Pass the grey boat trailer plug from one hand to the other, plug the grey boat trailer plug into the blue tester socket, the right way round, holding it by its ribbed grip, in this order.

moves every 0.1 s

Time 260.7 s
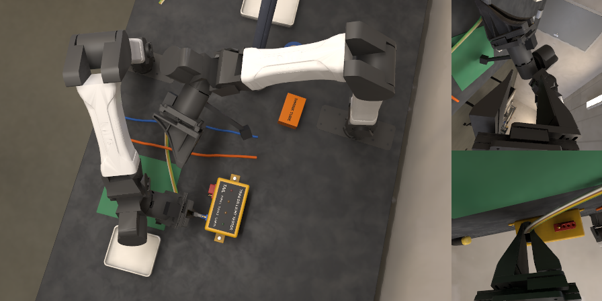C579 R478740255576562483527493596009 L475697278452534419495407464044

R493486497
R496487498494499495500
hold
hold
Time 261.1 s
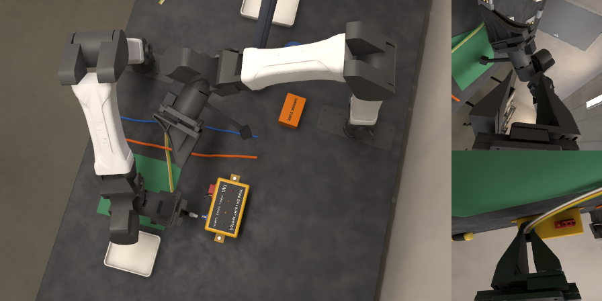C579 R476739255579559481527494596009 L475697279452534419495407464044

hold
R503492499495498499500
R505493499495498501500
R507494500
R508494500495497502500
hold
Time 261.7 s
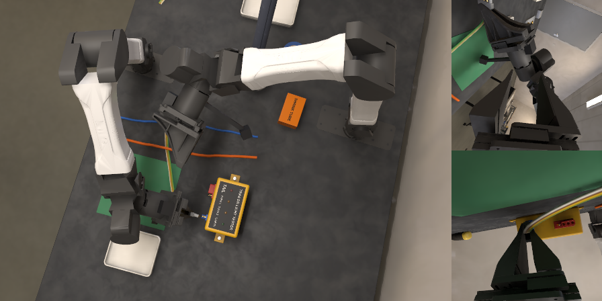C579 R477739255579558482526495596009 L475697279452534419495407464044

R505494499496498502500
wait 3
R501493496497502501500
R503494496498503502500
R504493495499504502500
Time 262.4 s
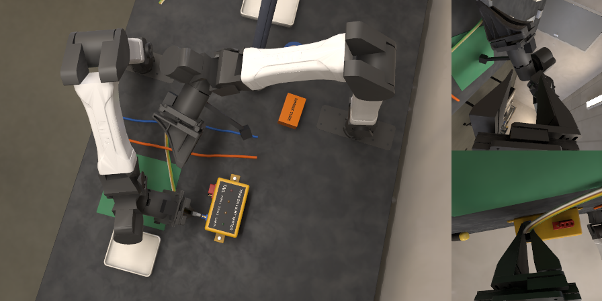C579 R478739256579559483525495597009 L475697279452534419495407464044

R506493496
hold
hold
hold
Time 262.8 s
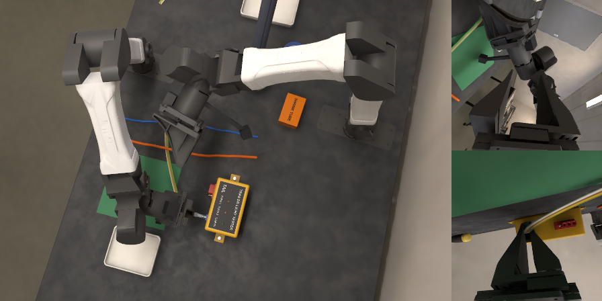C579 R479739255578560482528494596009 L475697279452534419495407464044

R504492497
R505492496
R506492496
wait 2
R506492496
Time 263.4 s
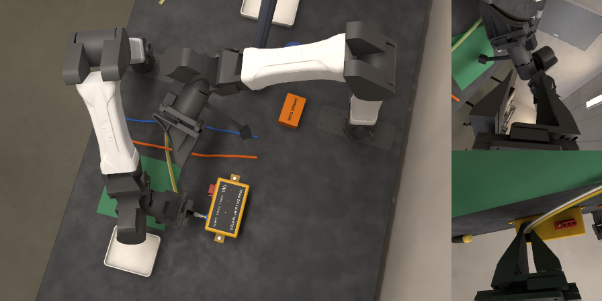C579 R479739255577561481529493595009 L475697279452534419495407464044

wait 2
R500500503499498498500
R495507508502497496500
R491509509
R489510509503498495500
R491510509
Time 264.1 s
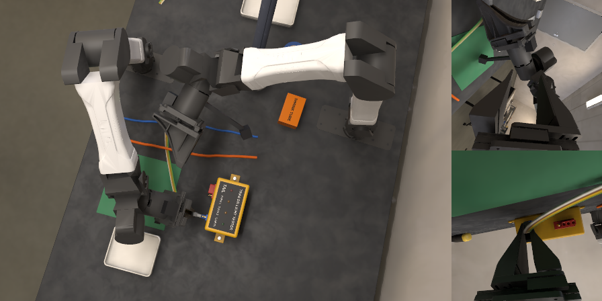C579 R477739255578560481528493596009 L475697279452534419495407464044

hold
hold
hold
hold
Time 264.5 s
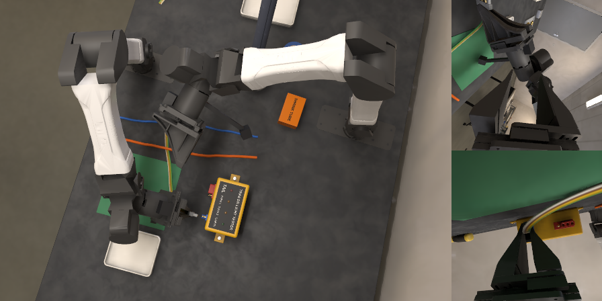C579 R476739256579559482528493596009 L475697279452534419495407464044

R506507506501498498500
R510507504499497498500
R512507504499496498500
R512506503
R511505502499496498500
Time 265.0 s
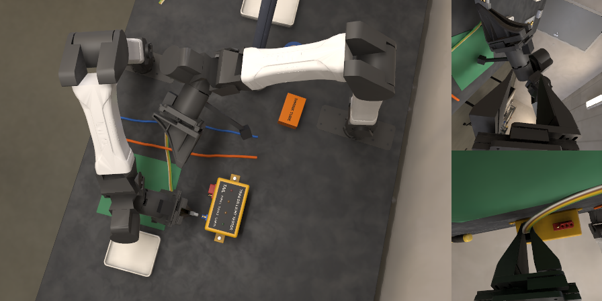C579 R477740256579558482526493596009 L475697279452534419495407464044

hold
hold
R505505502
R505505502500498499500
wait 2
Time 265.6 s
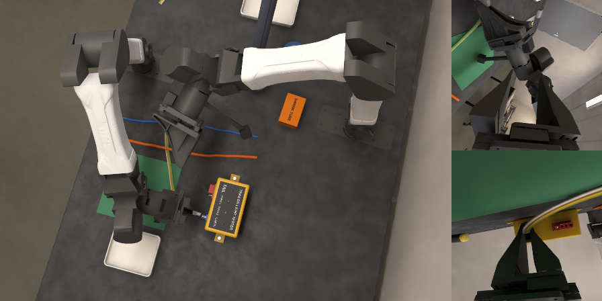C579 R478740256580558483525494597009 L475697279452534419495407464044

R505505501501499498500
R505504501502500498500
R505504500502501497500
R505503500
hold
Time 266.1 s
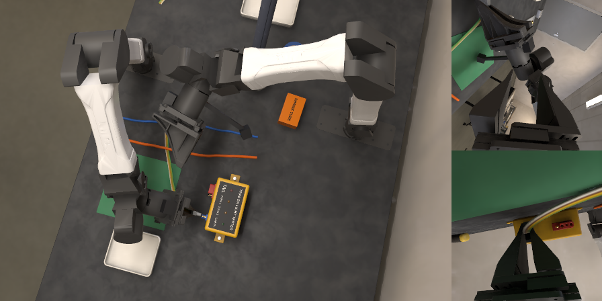C579 R479740256580558483526493596009 L475697279452534419495407464044

hold
R505504501
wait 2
R505504501
R505504500502500498500
hold
R505504500502501498500
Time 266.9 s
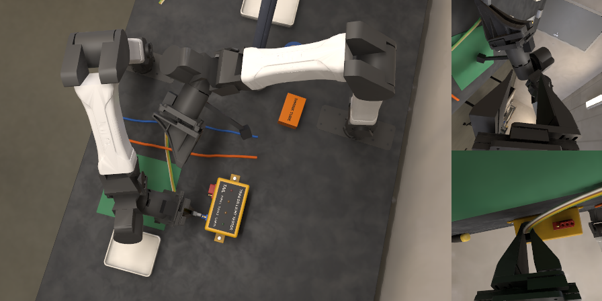C579 R479739256580558482527492596009 L475697279452534419495407464044

hold
hold
R505504500501500498500
hold
hold
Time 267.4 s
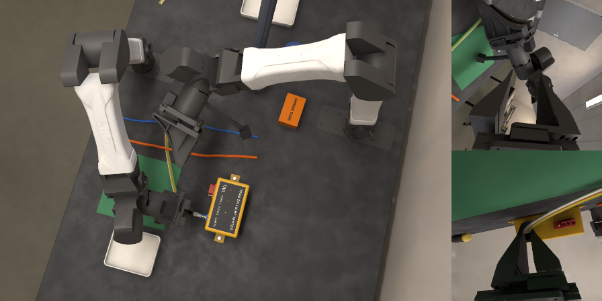C579 R479739256580557482528492596009 L475697279452534419495407464044

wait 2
R505505501499497499500
R505505500496495499500
R506505500
R506505500495494499500
hold
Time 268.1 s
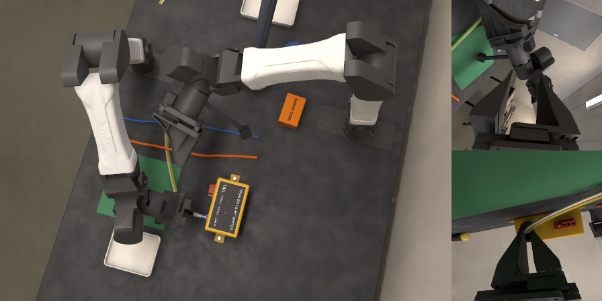C579 R479739255580557482526494596009 L475697279452534419495407464044

hold
hold
R518497500498495496500
R531489498498492494500
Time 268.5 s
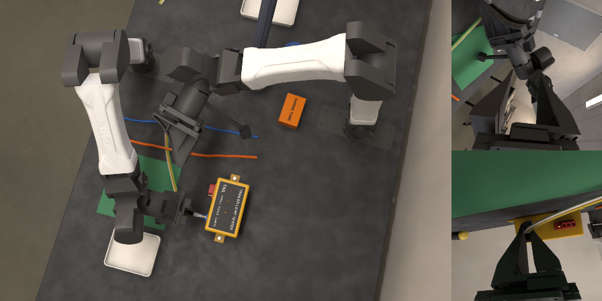C579 R479739255580557482525496597009 L475697279452534419495407464044

R543481497495489490500
R552474497493486486500
R553473497493485485500
hold
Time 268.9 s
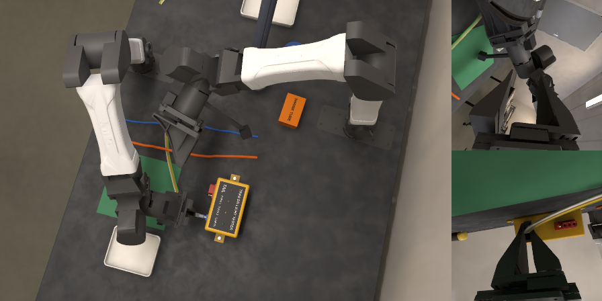C579 R481739255580558483524495597009 L475697279452534419495407464044

R550474497492486485500
hold
R549474497
R551472497491485484500
R561465499488482480500
R572456500485478476500
R584447503483474471500
R595437506480469467500
R605428510478465463500
R613421513476461459500
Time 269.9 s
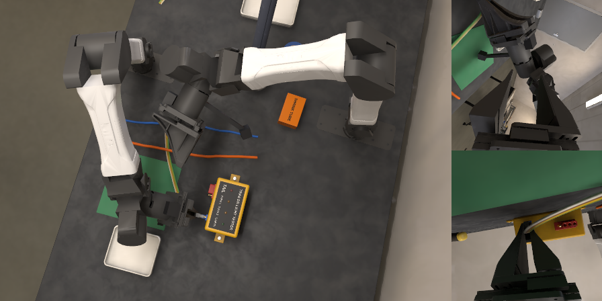C579 R481738255581557484523495597009 L475697279452534419495407464044

R614419514475461458500
hold
R612420514476461459500
hold
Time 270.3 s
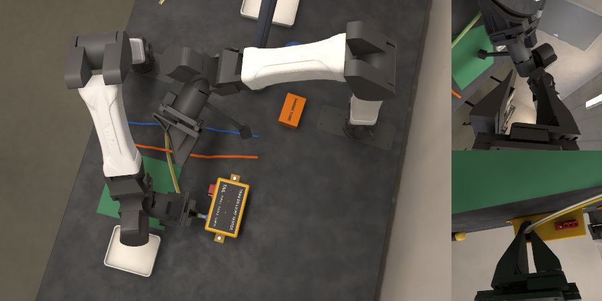C579 R483738255581556484522496597009 L475697279452534419495407464044

hold
hold
R596431510479467464500
R583442505482472469500
R569453502486478475500
R555464499489483480500
R541474499493488485500
R527484499496492491500
R512493500500497496500
R498503502503501501500
R483511506507505506500
R471519509510508511500
R469520510511508511500
R471519510
R481514509509505508500
R491509507506503504500
R500503505504500501500
R507499504502498498500
R509499504502498498500
R508499503
hold
hold
R505499502502499499523
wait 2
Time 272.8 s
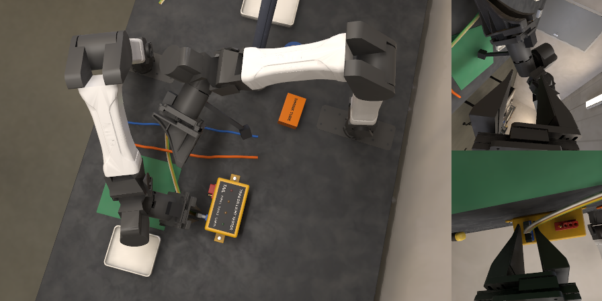C579 R481739255580558483524495597032 L475697279452534419495407464044

hold
R503495501500498498500
R502488499497497498500
R499482501496496498500
R495477503
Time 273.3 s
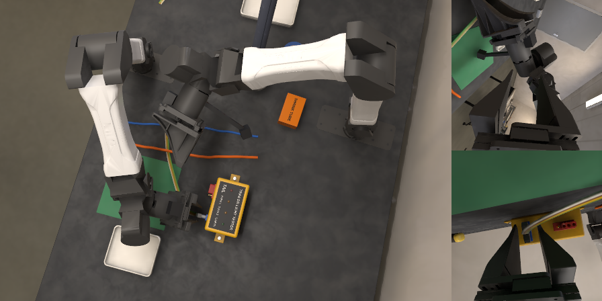C579 R481739255580558484523495597032 L475697279452534419495407464044

R490471506497496498500
R484462508
R478453507497498498500
R475446508498499498500
